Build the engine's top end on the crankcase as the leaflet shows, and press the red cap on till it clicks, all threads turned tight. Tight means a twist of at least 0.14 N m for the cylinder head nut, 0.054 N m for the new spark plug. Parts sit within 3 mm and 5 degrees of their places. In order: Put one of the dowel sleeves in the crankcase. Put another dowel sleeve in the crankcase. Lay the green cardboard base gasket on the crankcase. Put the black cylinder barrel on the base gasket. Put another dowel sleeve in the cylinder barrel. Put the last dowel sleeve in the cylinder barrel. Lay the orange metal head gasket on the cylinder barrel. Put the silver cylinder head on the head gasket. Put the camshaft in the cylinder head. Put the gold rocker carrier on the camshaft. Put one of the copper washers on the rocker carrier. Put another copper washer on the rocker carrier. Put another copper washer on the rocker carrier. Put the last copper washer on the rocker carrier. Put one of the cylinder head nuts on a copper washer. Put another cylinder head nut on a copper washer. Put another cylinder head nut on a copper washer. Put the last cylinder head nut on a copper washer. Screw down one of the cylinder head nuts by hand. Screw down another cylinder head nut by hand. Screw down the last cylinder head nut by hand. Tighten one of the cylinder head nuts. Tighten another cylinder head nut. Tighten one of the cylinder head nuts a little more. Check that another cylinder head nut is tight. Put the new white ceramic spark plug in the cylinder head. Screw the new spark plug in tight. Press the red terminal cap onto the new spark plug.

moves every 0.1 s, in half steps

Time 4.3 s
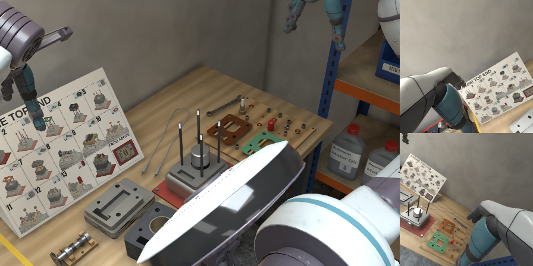C540 R568637505501600500426501568119t521486652i530630654m506630655e646671451 L404645441500600500575499433119t521514652i530370654m506370654e379626323

hold
B495498497
B484492491
B472485484
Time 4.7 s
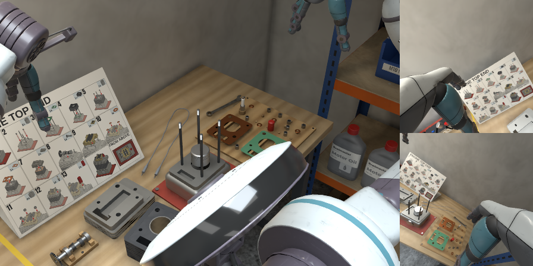C540 R573638503502600499427502569119t521486652i530630654m506630655e650671449 L408646442501600499574499432119t521514652i530370654m506370654e381626323

B466482481
B470485484
B484492492
hold
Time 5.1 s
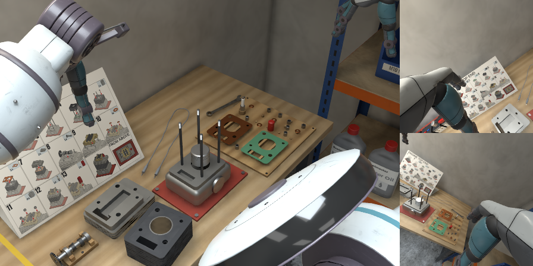C540 R597637498499600500430500572119t521486652i530630654m506630655e669671440 L429643443499600500571501429119t522514652i530370654m506370654e394626327

hold
hold
hold
hold
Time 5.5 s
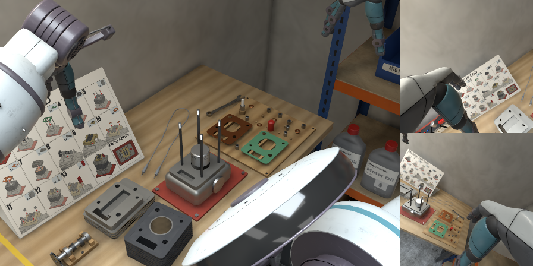C540 R592637499501600499430501571119t521486652i530630654m506630655e667671442 L424645444500600499571499430119t521514652i530370654m506370654e393626327

hold
hold
hold
hold
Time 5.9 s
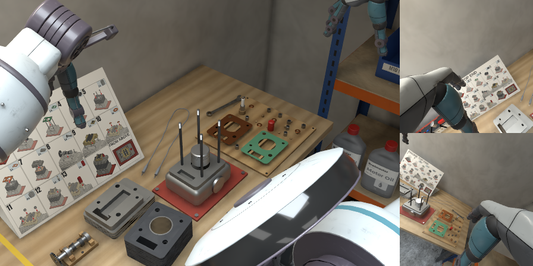C540 R592638499501600500430501571119t521486652i530630654m506630655e667671441 L424645444500600499571499430119t521514652i530370654m506370654e394626327

hold
Rm500499500
Ri498500500m500485501
Ri495500500m500447484
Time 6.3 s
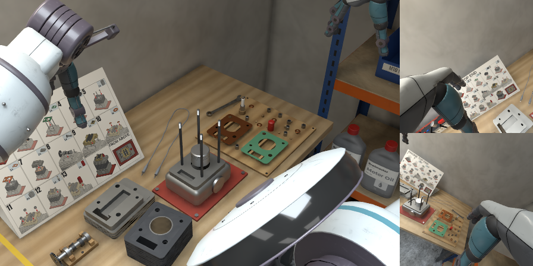C540 R593637499501600500430501571118t521486652i529630654m506621655e667671441 L425644444500600499571500430119t521514652i530370654m506370654e394626327

Ri493500499m502430455
Ri494500499m503446446
Rm502477460
hold
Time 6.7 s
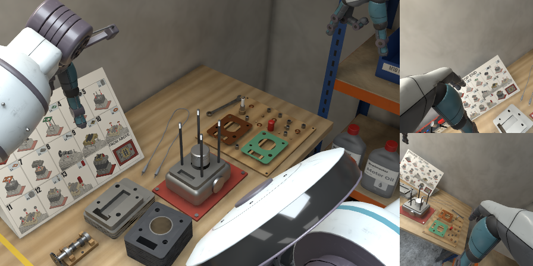C540 R592637499501600500430501571086t521486652i522629653m508555600e667671441 L425644444500600499571499430119t521514652i530370654m506370654e394626327

Rm500498492
Rm500500494
hold
hold
hold
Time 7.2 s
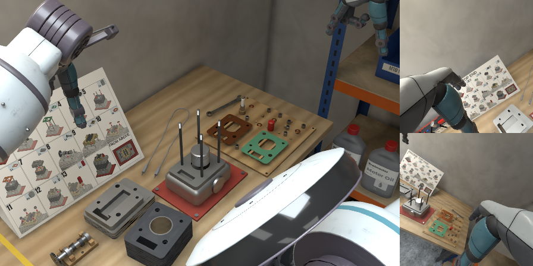C540 R592637499501600500430501571086t521486652i522629653m508555593e667671441 L425645444500600499571499430119t521514652i530370654m506370654e394626327

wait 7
R498500500
R496502503
R493506505500498500500
R487508508498496502500
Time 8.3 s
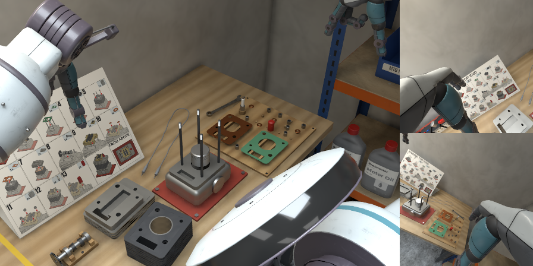C540 R591638499501600499429501571086t521486652i522629653m508555593e667671441 L425645444500600499571500430119t521514652i530370654m506370654e394626327

R482510511498496502500
R478514514498496502500e492504512
R474516516498494502500e490508514
R469518519496492503500e488502514
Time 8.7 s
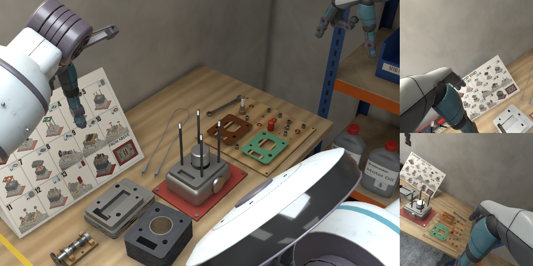C540 R587641502499600498427501568086t521486652i522629653m508555593e666672443 L425645444500600499571500430119t521514652i530370654m506370654e394626327

R465522520496492503500e488502516
R459524521496492503500e487506518
R457524523497492505500
R453526524496492503500
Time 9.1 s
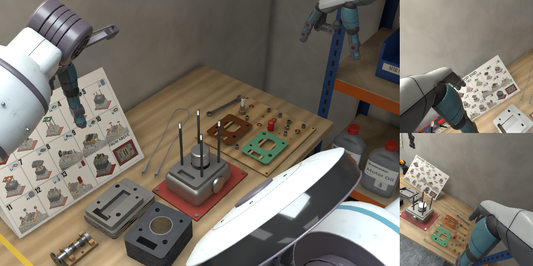C540 R578646507497600495423501563086t521486652i522629653m508555593e663672447 L425645444500600499571500430119t521514652i530370654m506370654e394626327

R449530525496490503500
R443530524497490505500e481502521 Le500500500
R443532526497490505500e482502523
R441532526497490505500e481498521
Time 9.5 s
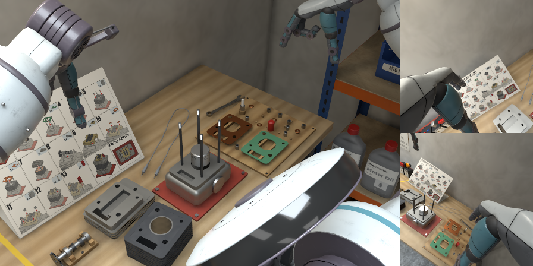C540 R566652512496600491418501557086t521486652i522629653m508555593e659672451 L425645444500600499571500430119t521514652i530370654m506370654e394626327

R437536525496490503500e481492519
R437536523496490503500e481492519
R437536523498492502500e481490519
R439538522499492504500
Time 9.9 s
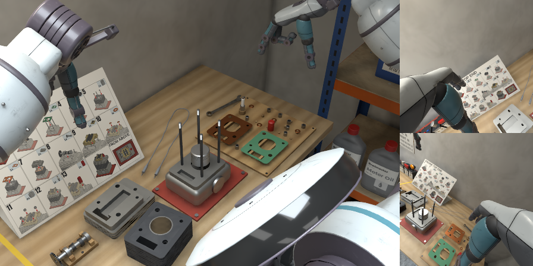C540 R553660516495599489414502552086t521486652i522629653m508555593e654670455 L425644444500600499571500430119t521514652i530370654m506370654e394626327

R439540522498492502500
R441540522498492502500
R445538523498494502500e479488518
R449540523498496502500e486476511 Le502498498
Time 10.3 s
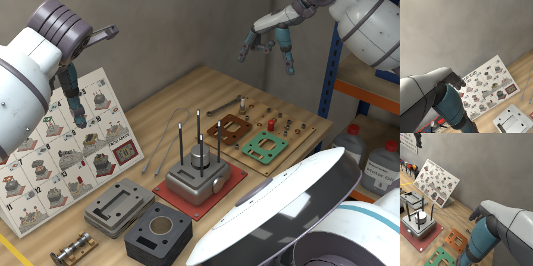C540 R541668520495599486412502547086t521486652i522629653m508555593e649667460 L425645444500600499571499430119t521514652i530370654m506370654e394626327

R453542522500496500500e485472507
R451546524e485468507
R446554531500496500500e481460509
R449558537e481456509
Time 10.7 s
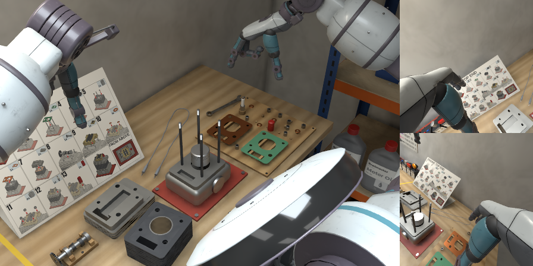C540 R534674523495599486411502545086t521486652i522629653m508555593e647664461 L425644443500600500571500430119t521514652i530370654m506370654e394626327

R460560541502500498500e485450505
R474556539e488456502
R487548535504504497500e494468499
R497542531504504499500e497470496
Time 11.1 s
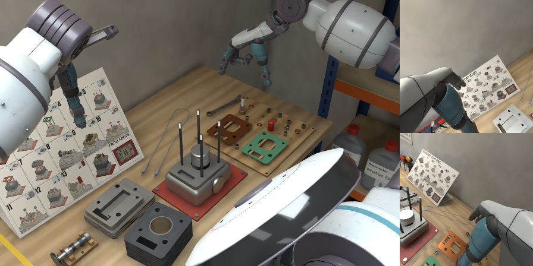C540 R529685531496599487411503546086t521486652i522629653m508555593e644655462 L425644444500600499571500430119t521514652i530370654m506370654e394626327

R505538532504506499500e497472496
R511536533504506497500e499472494
R517534532504506497500e503476491
R522532533506508497500e504474489
